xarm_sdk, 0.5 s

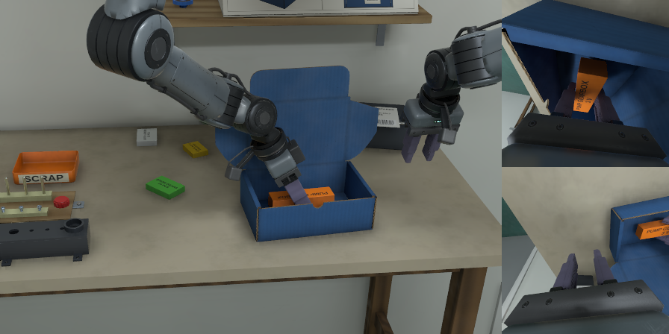R 137 -200 151, 34 0 -94, -2 100 0, 32. L 172 18 53, 1 -47 -88, 100 2 0, 37. Base. Camera -969 351 746, 87 -18 -47, -19 -98 2
right.set_servo_cartesian([136.8, -200.4, 151.3, -179.8, 20.0, -178.7])
right.set_gripper_position(292)
left.set_servo_cartesian([172.1, 17.6, 52.8, 179.8, 28.0, 91.2])
left.set_gripper_position(333)
base.move(0.0, 0.0, 0.0)

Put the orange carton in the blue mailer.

right.set_servo_cartesian([137.0, -200.2, 151.4, -179.8, 20.0, -178.7])
left.set_servo_cartesian([171.4, 17.5, 23.6, 179.8, 28.0, 91.2])
left.set_gripper_position(469)
base.move(-0.1, 0.2, 0.0)
